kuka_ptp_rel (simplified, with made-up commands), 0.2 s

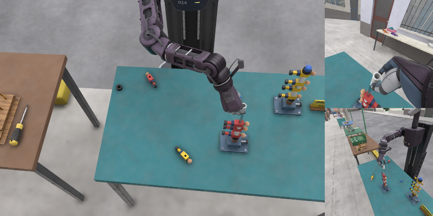R joints 83 -3 -70 62 59 -62 60, 599 200 350, -9 43 -90, 98 22 0, 9, tips 13 23 104, 13 52 105, 6 37 58, -8 35 51, -18 34 46. Torso joints 686. Base. Camera 1131 43 1394, -45 -11 -89, -7 99 -8

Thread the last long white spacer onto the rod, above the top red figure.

PTP_REL {A1 0.76, A2 0.02, A3 -2.75, A4 -0.48, A5 1.51, A6 1.94, A7 0.96}
GRIP(0.0)
